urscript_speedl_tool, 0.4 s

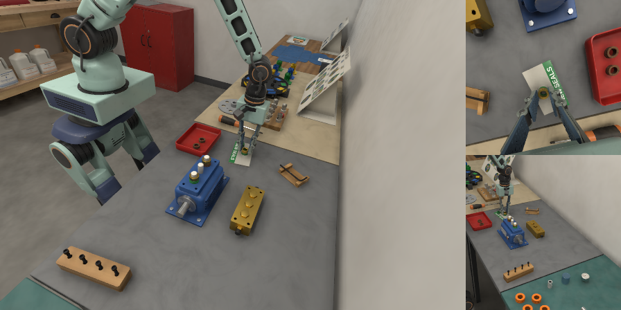R 98 502 648, 0 100 1, -93 -1 37, 26. Base. Camera 541, 7 64 76, 99 -10 0

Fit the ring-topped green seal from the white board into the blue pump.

speedl(in_tool([0.000, 0.000, 0.008, 0.00, 0.00, 0.00]), a=5)
rq_move(188)
set_base([0.000, 0.000, 0.000])
